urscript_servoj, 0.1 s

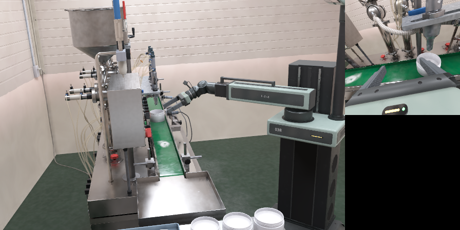R joints 89 62 59 -53 110, 244 -730 205, 70 -58 -41, -64 -77 0, 110. Torso joints 611. Camera 1861 621 824, -74 -60 -30, -62 79 -5
servoj([1.5454, 0.062, 1.0276, -0.9319, 1.9206])
rq_move(0)
set_torso([0.611])

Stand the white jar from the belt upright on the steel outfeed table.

servoj([1.6048, 0.079, 1.0013, -0.9411, 1.9339])
